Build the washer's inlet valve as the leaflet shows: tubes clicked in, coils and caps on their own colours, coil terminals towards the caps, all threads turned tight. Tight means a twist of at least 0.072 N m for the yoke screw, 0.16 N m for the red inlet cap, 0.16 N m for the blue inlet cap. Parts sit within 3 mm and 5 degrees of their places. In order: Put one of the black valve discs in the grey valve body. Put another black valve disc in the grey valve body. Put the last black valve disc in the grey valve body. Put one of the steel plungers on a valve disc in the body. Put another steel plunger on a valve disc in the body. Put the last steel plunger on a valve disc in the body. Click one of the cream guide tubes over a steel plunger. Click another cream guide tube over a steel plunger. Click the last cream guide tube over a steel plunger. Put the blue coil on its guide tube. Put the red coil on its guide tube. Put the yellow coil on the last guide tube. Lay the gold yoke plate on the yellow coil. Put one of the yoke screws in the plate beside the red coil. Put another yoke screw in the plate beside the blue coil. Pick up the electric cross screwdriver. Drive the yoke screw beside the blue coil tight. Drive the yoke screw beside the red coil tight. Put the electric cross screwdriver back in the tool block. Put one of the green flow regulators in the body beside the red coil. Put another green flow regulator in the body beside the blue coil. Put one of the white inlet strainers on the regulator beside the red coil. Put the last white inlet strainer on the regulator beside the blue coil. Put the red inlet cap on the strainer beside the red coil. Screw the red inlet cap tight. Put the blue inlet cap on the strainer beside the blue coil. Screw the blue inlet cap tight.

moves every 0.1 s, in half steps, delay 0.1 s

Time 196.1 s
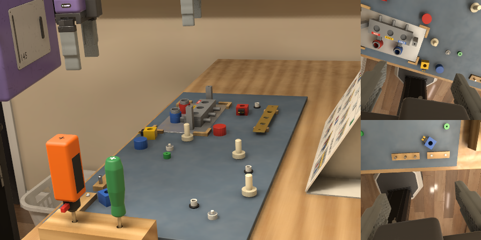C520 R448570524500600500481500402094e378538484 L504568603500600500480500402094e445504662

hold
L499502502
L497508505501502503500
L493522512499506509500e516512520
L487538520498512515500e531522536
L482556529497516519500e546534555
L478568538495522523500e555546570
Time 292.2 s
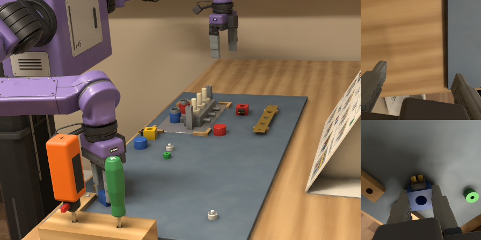C520 R455638512500600500559500420031e371577517 L530613702500600500441500419094e471561762

R500484500
R501462503
R505420510
R512390526500496500500
R522382554500474500500
R535396583502450501500
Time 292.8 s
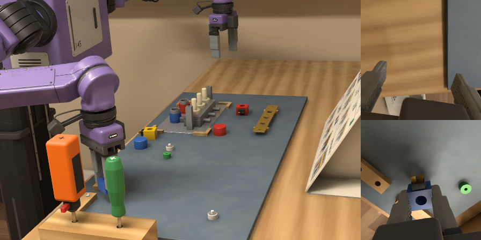C520 R456626514501600499560499420031e372574516 L530613702500600500441500419094e471561762

R551428615502426501500
R560458637502414501500
R565480652500408500500
R565490659500408500500
R565494659501408498500
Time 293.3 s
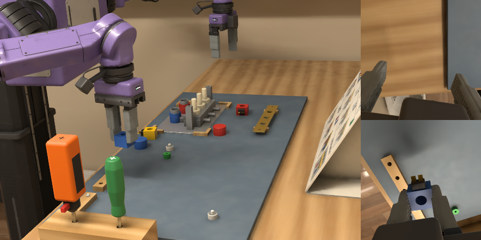C520 R465615534500600499588500453031e385563510 L530613702500600500441500419094e471561762

R567494660503408499500
R567496660503408499500
R567496660503408499500e670424548
R568496661503408499500
R567496663503408499500
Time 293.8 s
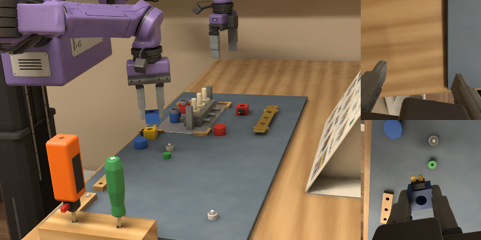C520 R480613568500600498598501520031e424540514 L530613702500600500441500419094e471561762

R567496663503406499500e654476590
R566496662503406499500e643494600
R566496662503406499500e631510607
R564498657503406499500e618520610
R558506643504414498500e599528605
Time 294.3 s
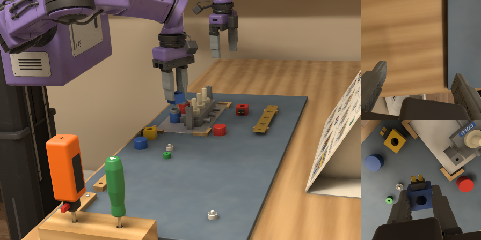C520 R494613599499600499567502574031e453538534 L530613702500600500441500419094e471561762

R549514621504428498500e579532595
R534524585504452498500e553532566
R522526552e533526542
R511520524501490498500e516518520
hold
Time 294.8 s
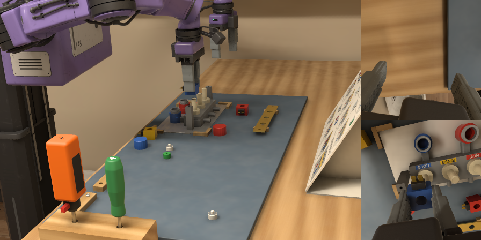C520 R502616619500600500533500594031e464543547 L530613702500600500441500419094e471561762

hold
R499500502
hold
hold
R500506500
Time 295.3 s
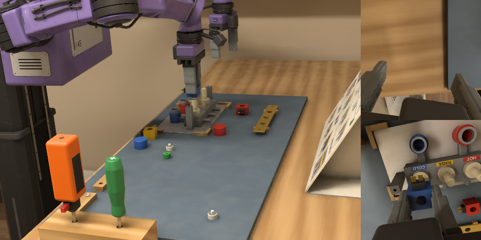C520 R502617620500600500533500595031e464544547 L530613702500600500441500419094e471561762

R500512500
R500522500
R500528500
R500536500
R501540498
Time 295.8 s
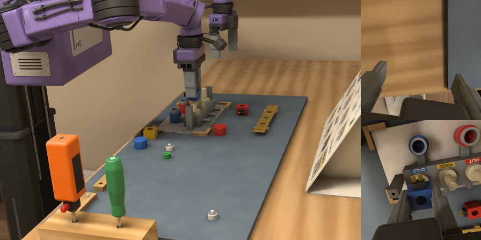C520 R502621620500600500532500595031e465546547 L530613702500600500441500419094e471561762

R500540500
R500534500
R500522500
hold
hold
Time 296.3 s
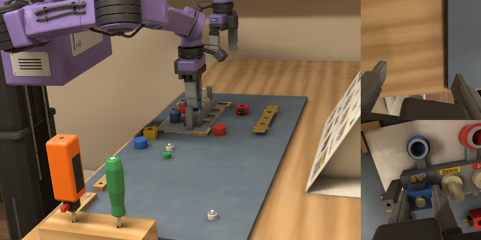C520 R502627620500600500533500595031e466549548 L530613702500600500441500419094e471561762

hold
R500502500500500500510
R500502500500500500506
hold
hold
R500496500
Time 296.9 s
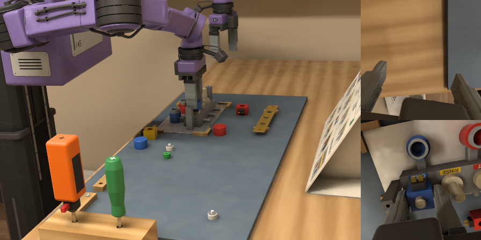C520 R502628620500600500533500595037e466549548 L530613702500600500441500419094e471561762

R500482500
R502466501e497488498
R511448505e498482503
R524440510500506500500
R540444516500530500500
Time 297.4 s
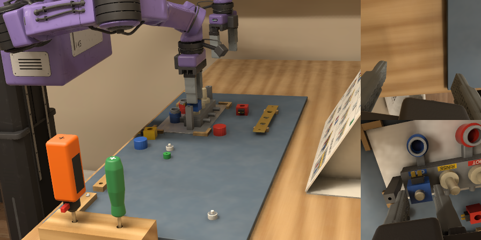C520 R504621620500600500533500594037e465546548 L530613702500600500441500419094e471561762

R547460520502558501515
R556474524500588500500e513468551
R563484528500606500500e515474559
R573490530500614500500
R580496531500616500500
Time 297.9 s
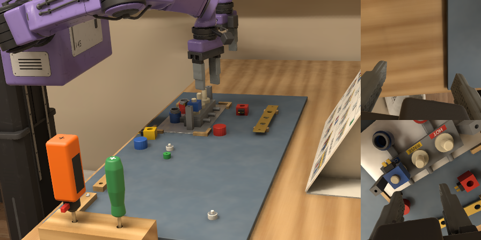C520 R515615625500600500578500563052e468540558 L530613702500600500441500419094e471561762

R580504531500618500500
R575510531501616498500e517502582
R567520528499610497500e514514575
R559530526499596497500
R549548519501566498500
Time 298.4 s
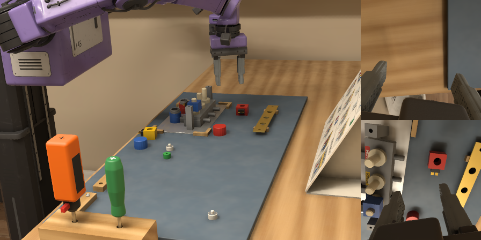C520 R530618631500600500600500490052e472541574 L530613702500600500441500419094e471561762

R541562517501536498500
R527562510
R516550505
R506530502
hold
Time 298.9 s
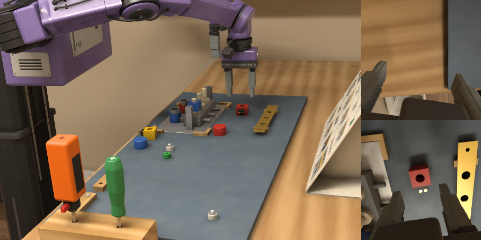C520 R535627633500600500597500474052e473548581 L530613702500600500441500419094e471561762

hold
hold
hold
R501512506
R502524511
R504542517500498500500
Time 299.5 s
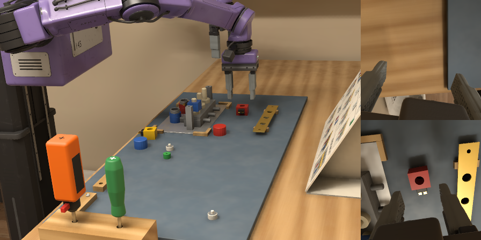C520 R536629633500600500597500475052e474549582 L530613702500600500441500419094e471561762

R505548515
R502546511
R501536506
R499524502500500500500
R500512500500500500460
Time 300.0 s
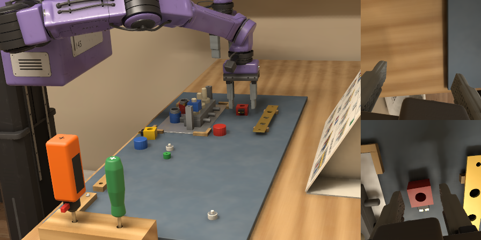C520 R536637635500600500597500476052e474555586 L530613702500600500441500419094e471561762

R500504500500500500460
R500500500500500500460
R500500500500500500490
R500496500500500500490
R500482500500500500490
R498460499e501480491
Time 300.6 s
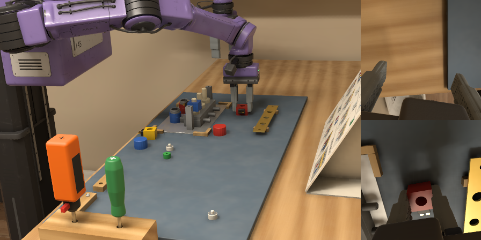C520 R536638635500600500597500476031e474555586 L530613702500600500441500419094e471561762

R493428500e497458482
R487402501500502500500e495442478
R478398505500514500500
R470410507500532500500
R460432510501564503500
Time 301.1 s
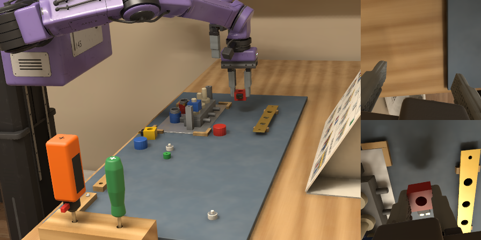C520 R534623636501600500596499473031e473544582 L530613702500600500441500419094e471561762

R456448510501592503500
R449462513501612503500e476430501
R445472512499620502500e473430509
R441482515499622502500e470432514
R439490514500624500500e467434522
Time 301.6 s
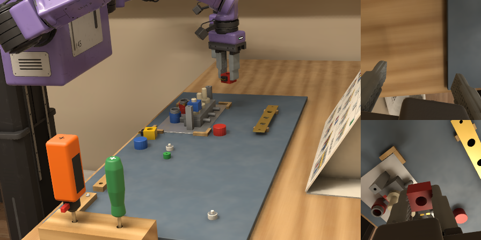C520 R525614638500600500560500420031e468530583 L530613702500600500441500419094e471561762

R444496514500624500500
R447500514500620500500
R450504511502604501500
R454510509502582501500e477468521
R464518508502552501500e491488506
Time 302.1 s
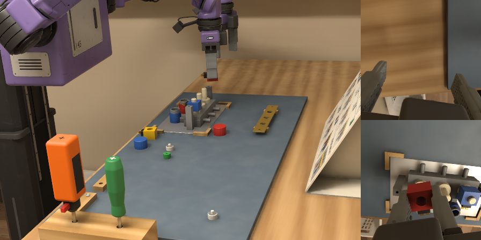C520 R514614641500600500484500401031e461519589 L530613702500600500441500419094e471561762

R475522506e502502497
R486518503e506508494
Re505506496
hold
hold
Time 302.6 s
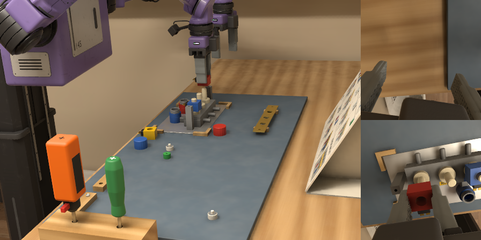C520 R510617642500600500468500405031e461520588 L530613702500600500441500419094e471561762

hold
R498504499
R497512498
R497522498e509510501
R498530499e513518499
R498536499e520528494
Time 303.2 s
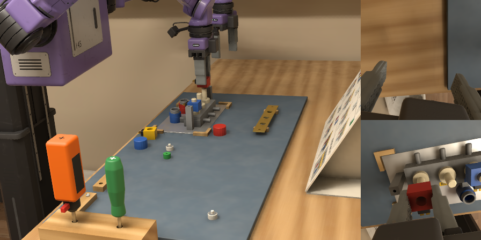C520 R510619642500600500468500405031e462521588 L530613702500600500441500419094e471561762

R500540500498500499500e519530496
R500538500
R500534500
hold
hold
